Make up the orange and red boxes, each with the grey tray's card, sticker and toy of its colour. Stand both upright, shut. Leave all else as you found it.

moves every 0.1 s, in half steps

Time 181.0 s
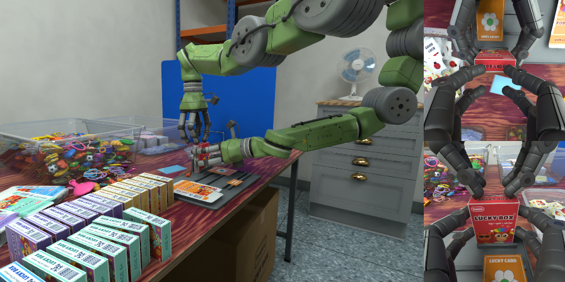C512 R496554450418526551553500585059t518463646i518538646m482538646r482463646e620511421 L489541454505600496447500415024t518520646i518480646m482480646r482520646e528477391

Li500499501
hold
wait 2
L500496498
hold
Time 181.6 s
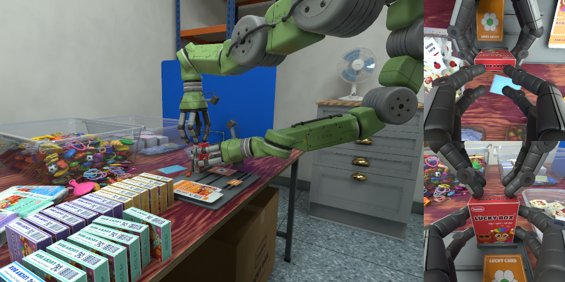C512 R496554450418526550552500585059t518463646i518538646m482538646r482463646e620511421 L489541454505600496447500415025t518520646i518479647m482480646r482520646e528477391

L500496498
L502494498
R500500500 Li500500499
hold
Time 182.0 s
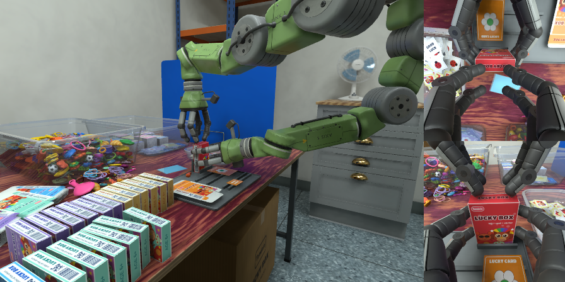C512 R495554450418526550552500585059t518463646i518538646m482538646r482463646e620511421 L489540454505600496447500415025t518520646i518479647m482480646r482520646e528477391

hold
hold
R502498498
R504500496502500504500 L504498496502500504500
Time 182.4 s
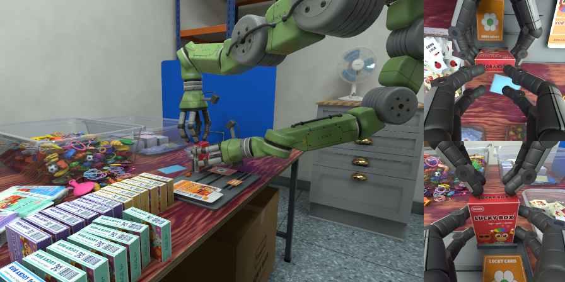C512 R496554450418526550552500585059t518463646i518538646m482538646r482463646e620511421 L489540454505600497447500415025t518520646i518479646m482480646r482520646e528477391

R504500496504500506500 L508498494504500506500
R504500496506500508500e500502500 L510498492506500508500e516528482
R504500496506498508500 L508496494506500506500e514524484
Re502504500 L506498496502500504500e508514492
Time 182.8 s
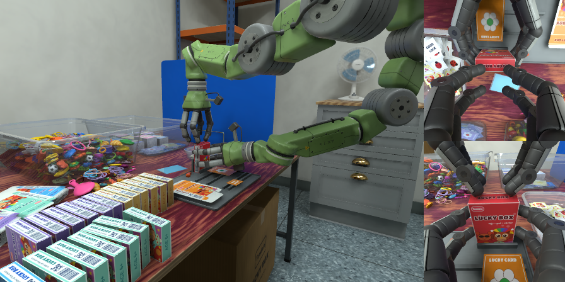C512 R496554449416520550552500586059t518463646i518538646m482538646r482463646e620512421 L491540453500600500447500415025t518520646i518479646m482480646r482520646e531482387

hold
hold
R502500498
hold
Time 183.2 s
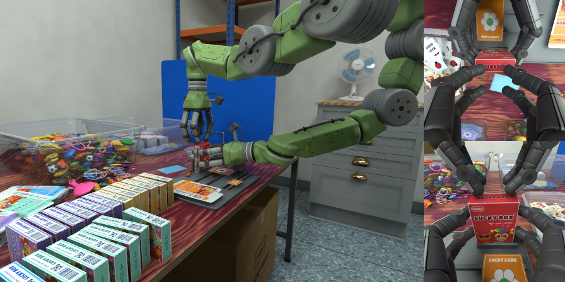C512 R496554449416520550551500586059t518463646i518538646m482538646r482463646e620512421 L491540453500600500447499415025t518520646i518479646m482480646r482520646e531482387

Rt500502500r500503500
Rt500501500i500499500m500499500r500501500
Rt500499500i500501500m500501500r500499500
Rt500499500r500499500
Rt500498500i500502500m500502500r500498500
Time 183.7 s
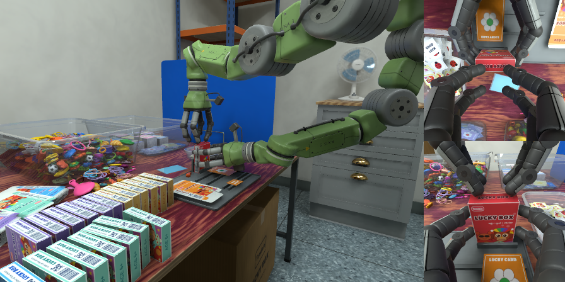C512 R496554449416520550551500586061t518462646i518539646m482539646r482461646e620512421 L491540453500600500447499415025t518520646i518479646m482480646r482520646e531482387

Rt500497500i500503500m500503500r500497500
hold
hold
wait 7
R500498500500498500500 L502500498
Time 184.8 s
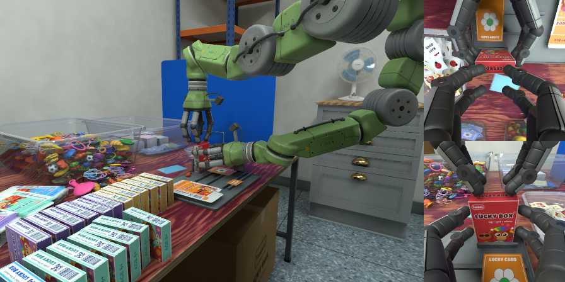C512 R496554449416520550551500586066t518459646i518541646m482541646r482459646e620512421 L491540453500600500447499415025t518520646i518479646m482480646r482520646e531482387

L502502498
R502498498500498500500 L502502496
R502498498500498500500
L502500498
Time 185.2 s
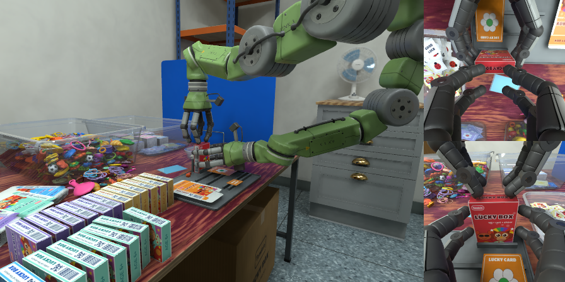C512 R496554449415520549550500587067t518459646i518541646m482541646r482459646e621512421 L491541453500600500447500415025t518520646i518479646m482480646r482520646e531482387

hold
hold
hold
R500500498t500505500i500495500m500495500r500505500 L500500498
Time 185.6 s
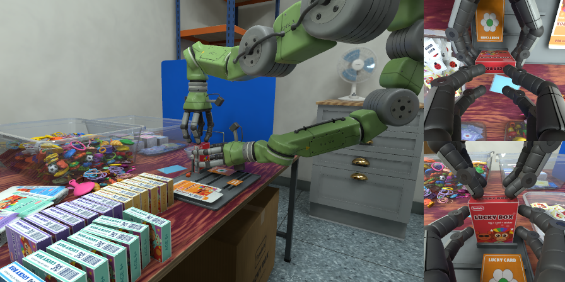C512 R496554449415520549550500587067t518459646i518541646m482541646r482459646e621512421 L491541453500600500447499415025t518520646i518479646m482480646r482520646e532482387

hold
Rt500505500i500495500m500495500r500505500 L500500498
R500498500t500501500i500499500m500499500r500501500
Rt500503500i500496500m500496500r500504500 Li500500501
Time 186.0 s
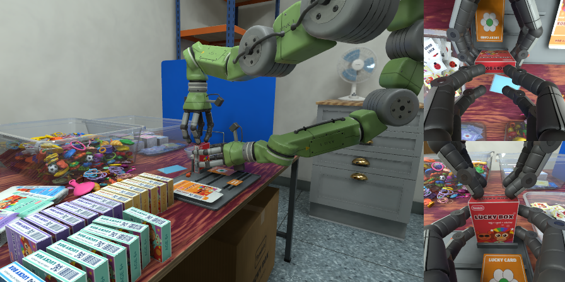C512 R496554449415520549550500587060t518462647i518538646m482538646r482462647e621512421 L491541453500600500447500415025t518520646i518479646m482480646r482520646e531482387

hold
hold
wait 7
L502498498
L502496498
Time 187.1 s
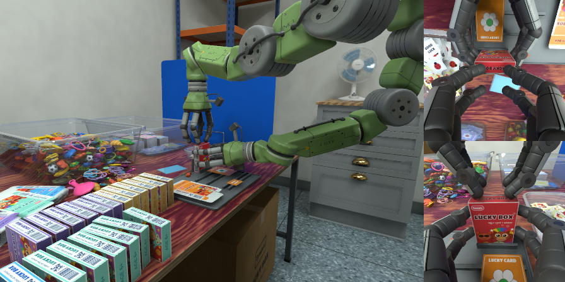C512 R496554449415520549550500587059t518463647i518538647m482538647r482462647e620512421 L491541453500600500447500415025t518520646i518479647m482480646r482520646e531482387

hold
L500494500
hold
hold
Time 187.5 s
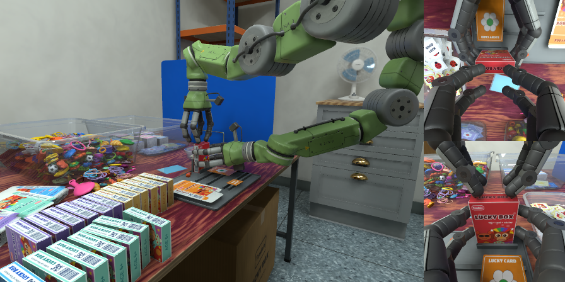C512 R496554449415520549550500587059t518463647i518538647m482538647r482463647e620512421 L491540453500600500447500415025t518520646i518479647m482480646r482520646e531482387

hold
hold
L500496498
L500494498
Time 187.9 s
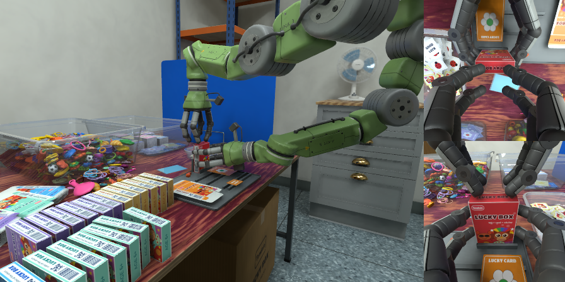C512 R496554449415520549550500587059t518463647i518538647m482538647r482463647e620512421 L491540453500600500447499415025t518520646i518479647m482480646r482520646e531482387

L500492498
hold
hold
hold
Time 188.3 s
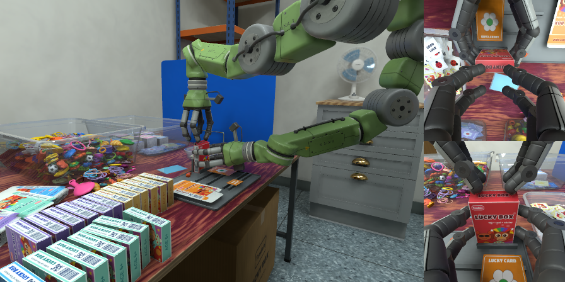C512 R496554449415520549550500587059t518463647i518538647m482538647r482463647e621512421 L491539453500600500447499415025t518520646i518479647m482480646r482520646e531482387

L502496498
L502492498500498500500
L502490498500496498500
L498488498500496498500
